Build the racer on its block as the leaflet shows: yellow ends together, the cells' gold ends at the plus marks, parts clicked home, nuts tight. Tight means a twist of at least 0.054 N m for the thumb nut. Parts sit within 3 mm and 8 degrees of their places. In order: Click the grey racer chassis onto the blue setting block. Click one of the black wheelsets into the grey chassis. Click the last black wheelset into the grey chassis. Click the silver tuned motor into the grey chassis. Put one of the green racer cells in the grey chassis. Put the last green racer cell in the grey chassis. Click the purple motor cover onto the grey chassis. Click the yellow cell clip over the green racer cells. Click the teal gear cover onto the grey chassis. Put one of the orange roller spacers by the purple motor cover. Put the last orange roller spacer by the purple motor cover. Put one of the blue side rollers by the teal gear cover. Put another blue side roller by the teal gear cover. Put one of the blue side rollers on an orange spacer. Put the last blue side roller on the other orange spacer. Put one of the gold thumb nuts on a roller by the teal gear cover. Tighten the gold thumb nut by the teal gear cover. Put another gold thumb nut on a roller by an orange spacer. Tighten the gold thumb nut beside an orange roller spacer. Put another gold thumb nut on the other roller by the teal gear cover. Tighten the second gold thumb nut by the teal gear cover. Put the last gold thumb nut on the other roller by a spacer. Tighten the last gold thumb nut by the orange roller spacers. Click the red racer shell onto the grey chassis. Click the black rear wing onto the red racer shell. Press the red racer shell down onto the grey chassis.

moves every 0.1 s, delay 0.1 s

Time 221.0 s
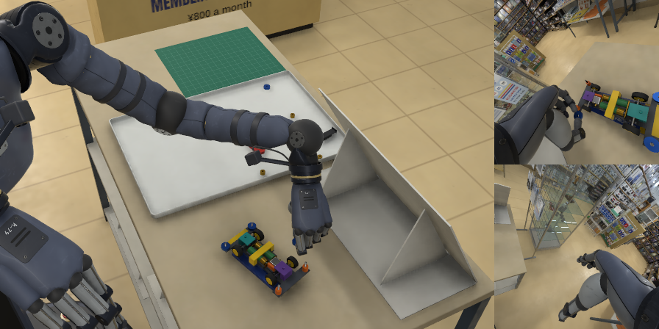C545 R453633337500600500590500457096t515488623i521606624m504606625r487607622l472604602e377615294 L528734432500600500489499599005t518468607i519440608m507455565r490458557l478459552e460696492

L504500487
hold
L500500501
hold
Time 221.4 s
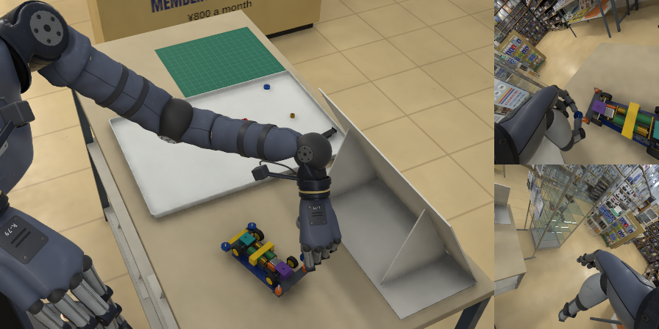C545 R453633337500600500590500457096t515488623i521606624m504606625r487607622l472604602e377615294 L530734425500600500489500599005t518468607i519440608m507455565r490458557l478459552e462695486

L500501500
L501505500
L502509501
L502509501
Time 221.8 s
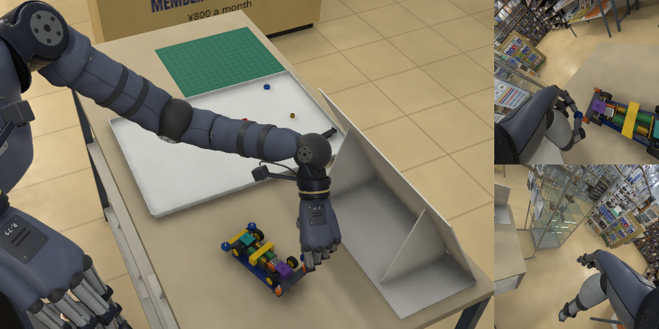C545 R453633337500600500590500457096t515488623i521606624m504606625r487607622l472604602e377615294 L531735425500600500489500599005t518468607i519440608m507455565r490458557l478459552e462695486

L501507500
hold
hold
hold
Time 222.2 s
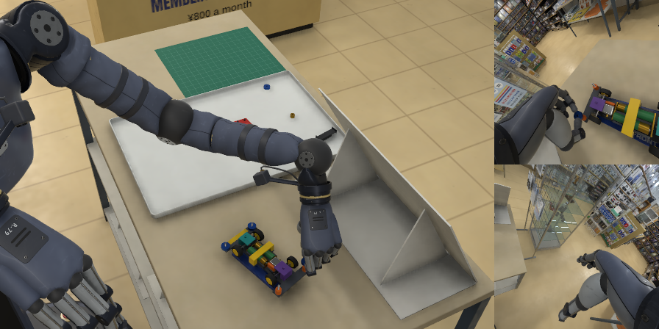C545 R453633337500600500590500457096t515488623i521606624m504606625r487607622l472604602e377615294 L531738425500600500489500599005t518468606i519440608m507455565r490458557l478459552e462696485

L500505500
L500509500t500499499i500503498
L499507501t500499500i500501500
Lt500501500i500499500
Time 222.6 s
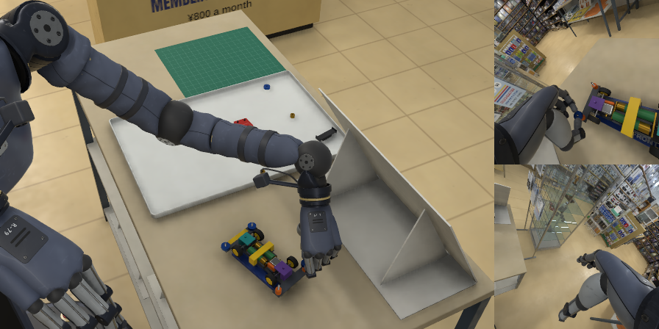C545 R453633337500600500590500457096t515488623i521606624m504606625r487607622l472604602e377615294 L531740425500600500489500599005t518468606i518440608m507455565r490458557l478459552e462696485

L500500500t500503500i500498500
Lt500504500i500496500
hold
Li500497500m500501503r500500502l500500502
